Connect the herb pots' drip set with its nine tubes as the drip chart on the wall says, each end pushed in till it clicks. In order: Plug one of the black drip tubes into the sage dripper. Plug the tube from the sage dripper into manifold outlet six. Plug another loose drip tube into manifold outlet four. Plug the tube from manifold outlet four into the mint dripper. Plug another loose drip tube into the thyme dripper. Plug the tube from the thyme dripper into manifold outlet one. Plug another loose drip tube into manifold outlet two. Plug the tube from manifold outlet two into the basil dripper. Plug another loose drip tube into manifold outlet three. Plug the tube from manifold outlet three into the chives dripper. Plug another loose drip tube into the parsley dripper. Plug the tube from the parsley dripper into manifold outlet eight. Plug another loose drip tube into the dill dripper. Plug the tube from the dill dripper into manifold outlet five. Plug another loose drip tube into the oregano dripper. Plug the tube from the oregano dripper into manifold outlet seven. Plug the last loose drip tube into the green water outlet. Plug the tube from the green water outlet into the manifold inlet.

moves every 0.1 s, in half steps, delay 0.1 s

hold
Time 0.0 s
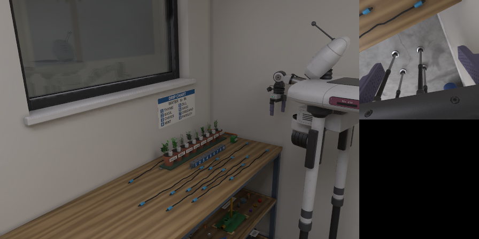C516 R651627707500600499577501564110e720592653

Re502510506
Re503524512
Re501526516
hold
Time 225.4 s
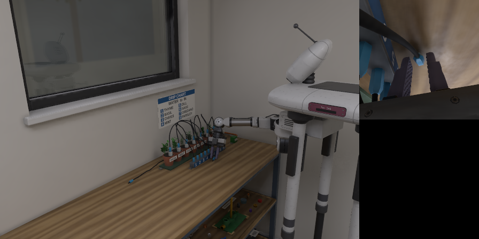C516 R550695691480589459590501457023e645634680

hold
hold
hold
hold
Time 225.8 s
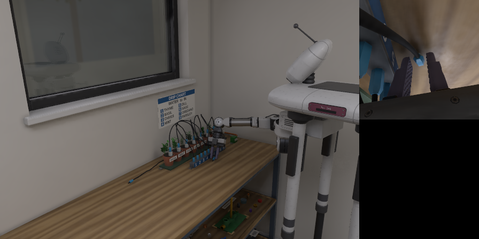C516 R550695691481589459591500458020e644634680

hold
R502506499
R502492499e500488500
R502474499
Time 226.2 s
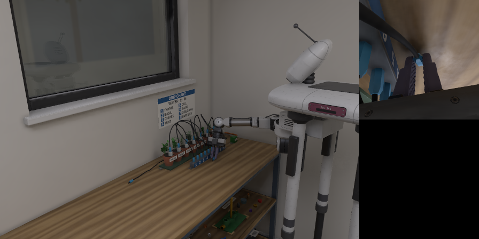C516 R550695691481589459591500458013e644634680

R502460499
R499456498
R499472498
hold
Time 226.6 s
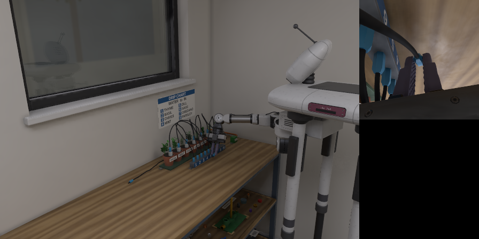C516 R550687690481589458590499457013e644630680

hold
hold
hold
R503496501504494499500
R506490501509488496500
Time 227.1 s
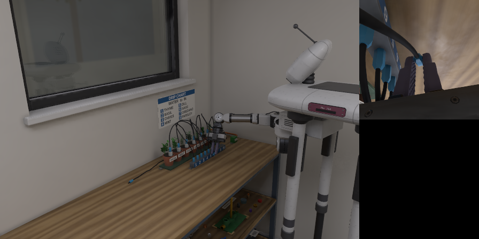C516 R550687690481589458590499457013e644630680

R512482499517480493500
R516476499525472491500
R521468498532464491500e499442496
R523464499538458492500
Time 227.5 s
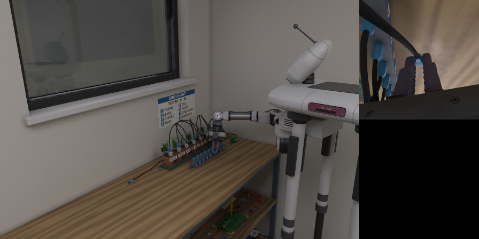C516 R553683691491594468596499472013e643622680

R526462499542456494500
R527460497543452500500
R528454491548448507500
R526448485549444513500e563446475
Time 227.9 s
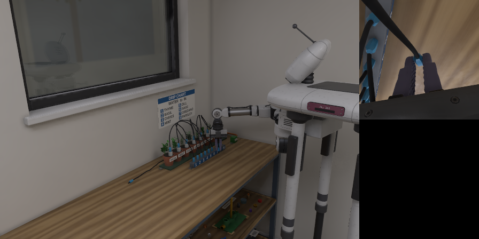C516 R559680693504599487600495493013e645615679

R522446483554436519500e575448469
R501490490500502500500e498504501 B500500500
hold
R487482480
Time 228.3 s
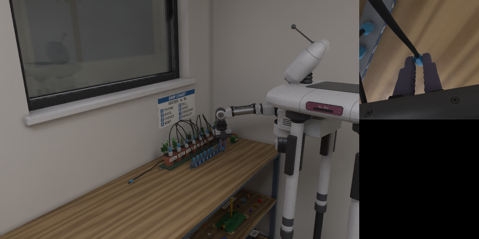C516 R563681695511599489599489499013e645613679

hold
hold
R495484489
R494486492
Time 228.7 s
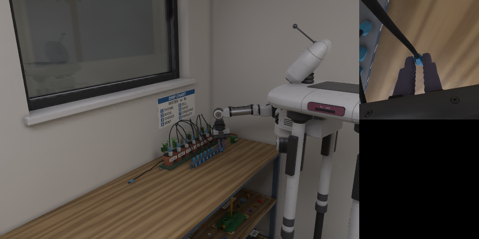C516 R564681695510599492600490499013e646613678

R496488493508490509500
R496488493
R496490493
R495490496
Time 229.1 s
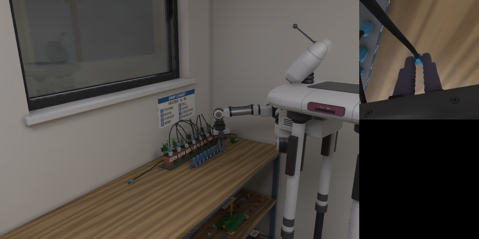C516 R564681696509599492600491499013e646613679

R495490496
R495492496
R497494495
R498494497
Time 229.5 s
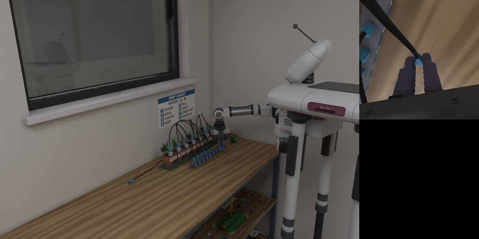C516 R563681696509599493600491500013e646613679

hold
R497492495
hold
R498494494501502504500
R499494496497508502500
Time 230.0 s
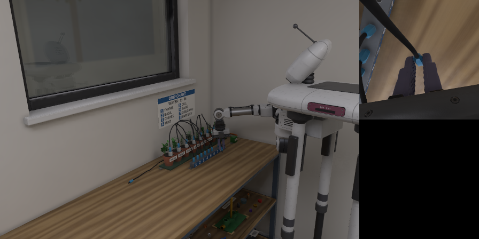C516 R563681697508599494600492500013e646614679

R503498498489518502500
R506502501482526502500
R509506506477534501500e504518502
R510508508474538501500
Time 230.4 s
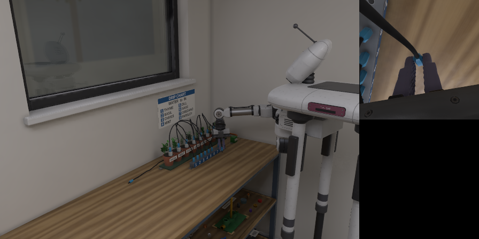C516 R564681696506599486599492489013e646616679

R509510506475540502500
R511508505476538504500
R515506504479532504500
R519504499482526502500
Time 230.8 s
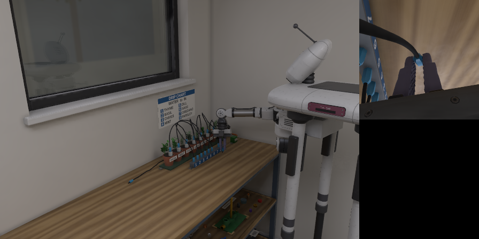C516 R566683698499595468593489465013e648621679

R525504491490518499500
R532502486496510498500e530494492
R535500484498504497500
R535498484499502496500
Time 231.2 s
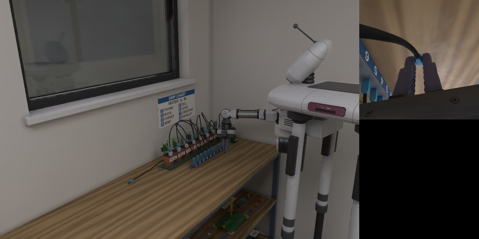C516 R570684696494592461588486454013e654623678

R535498484499502496500
R535498484
R533498485499502496500
R529498485
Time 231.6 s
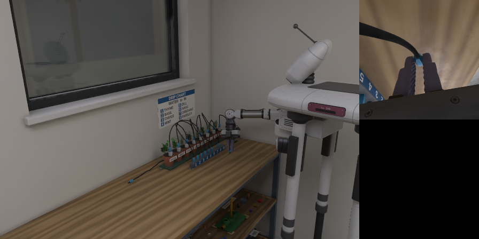C516 R578683693495592461587484452013e661622676

R523500487501500497500
R516500492501500497500
hold
hold
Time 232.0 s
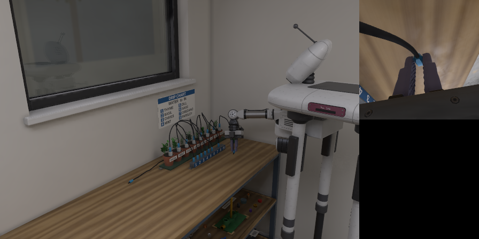C516 R582683691497592461586482452013e665621674

hold
R498498501504494499500
R496494505508488497500
R493490507516476494500e477472506
